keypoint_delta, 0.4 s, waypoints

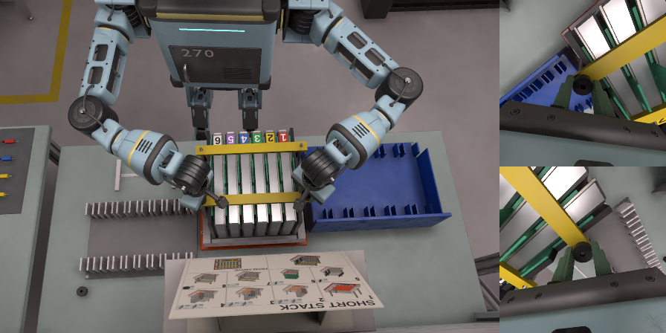R -129 1093 331, 0 100 0, -37 0 -93, 29. L 175 1092 347, 0 100 0, -70 0 71, 31. Base. Camera 2119, 1 93 37, 100 -1 0

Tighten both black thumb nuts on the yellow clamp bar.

R499500499523500468477500534 L497500500542500504461500495 B500500500
